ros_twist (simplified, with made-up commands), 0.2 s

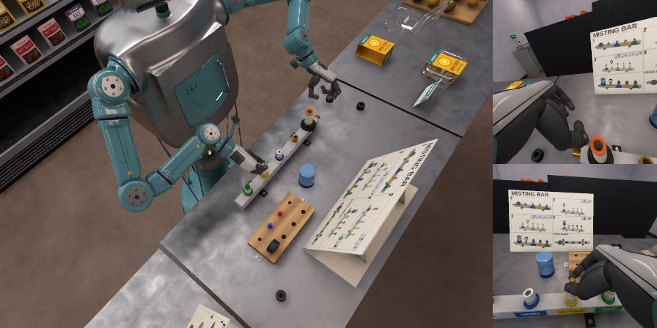R 390 -29 115, 24 57 -79, 92 -39 0, 0, tips 16 36 124, 16 57 125, 7 44 67. L 416 281 172, 23 -37 -90, -85 -52 -1, 15, tips 17 -26 106, 17 -68 108, 7 -44 74. Base. Camera 775 -449 1049, -39 35 -85, 76 64 -9

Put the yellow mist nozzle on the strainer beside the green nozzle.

right_twist: {linear: {x: -0.003, y: -0.005, z: -0.021}, angular: {x: -0.06, y: 0.00, z: 0.05}}
right_gripper: {position: 0.000}
right_thumb: {thumb_x: 0.000, thumb_y: 0.000, thumb_z: 0.000}
right_index: {index_x: 0.000, index_y: 0.000, index_z: 0.000}
right_middle: {middle_x: 0.000, middle_y: 0.000, middle_z: 0.000}
left_twist: {linear: {x: 0.000, y: 0.000, z: 0.000}, angular: {x: 0.00, y: 0.00, z: 0.00}}
left_gripper: {position: 0.015}
left_thumb: {thumb_x: 0.000, thumb_y: 0.000, thumb_z: 0.000}
left_index: {index_x: 0.000, index_y: 0.000, index_z: 0.000}
left_middle: {middle_x: 0.000, middle_y: 0.000, middle_z: 0.000}
cmd_vel: {linear: {x: 0.000, y: 0.000}, angular: {z: 0.00}}
